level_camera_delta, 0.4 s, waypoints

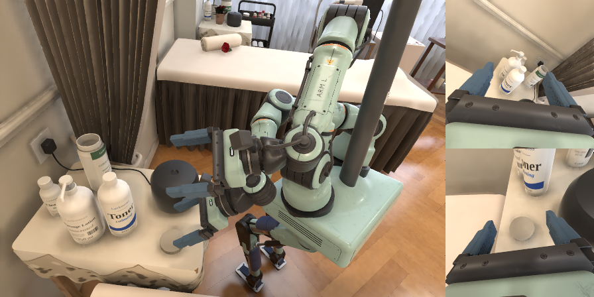R -57 563 355, -81 58 -10, -13 -1 99, 94. L -55 328 329, -96 29 4, -6 -35 94, 94. Camera 648, 6 65 76, 100 -9 0

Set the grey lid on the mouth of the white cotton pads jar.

R478562494500500500490
